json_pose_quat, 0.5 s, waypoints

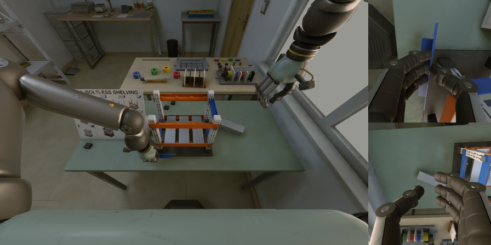R 468 -300 1121, -1 0 -100, -3 100 0, 17, tips 0 -18 145, 23 16 146, 0 16 147, -23 16 147. L 398 159 820, 21 0 -98, 98 2 21, 0, tips 0 8 144, 23 -5 146, 0 -6 147, -23 -7 146. Base. Head 0 52. Camera 130 -1 1419, 62 0 -79, 0 -100 0
{"right": {"position": [0.468, -0.300, 1.121], "rotation": [0.003, 0.015, -1.000, 0.000], "gripper": 0.017, "thumb": [0.000, -0.018, 0.145], "index": [0.023, 0.016, 0.146], "middle": [0.000, 0.016, 0.147], "ring": [-0.023, 0.016, 0.147]}, "left": {"position": [0.398, 0.159, 0.820], "rotation": [0.077, 0.696, 0.710, 0.073], "gripper": 0.000, "thumb": [0.000, 0.008, 0.144], "index": [0.023, -0.005, 0.146], "middle": [0.000, -0.006, 0.147], "ring": [-0.023, -0.007, 0.146]}, "base": [0.000, 0.000, 0.000], "head": [-0.001, 0.901]}

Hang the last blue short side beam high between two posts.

{"right": {"gripper": 0.018, "thumb": [0.000, -0.019, 0.145], "index": [0.023, 0.017, 0.146]}, "left": {"position": [0.375, 0.177, 1.009], "rotation": [0.026, 0.599, 0.800, 0.021], "thumb": [0.000, -0.022, 0.124], "index": [0.023, 0.013, 0.137], "middle": [0.000, 0.015, 0.135], "ring": [-0.023, 0.012, 0.136]}}
